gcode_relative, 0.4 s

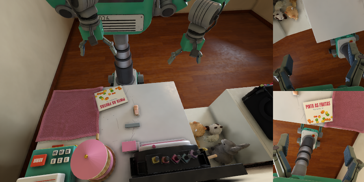R 395 -64 283, 0 0 -100, 0 -100 0, 116. L 402 320 229, 0 0 -100, 0 -100 0, 116. Base. Camera 843 78 637, -57 3 -82, 4 100 0

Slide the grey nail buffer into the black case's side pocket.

M100 (base) -12.8 19.3 -9.9
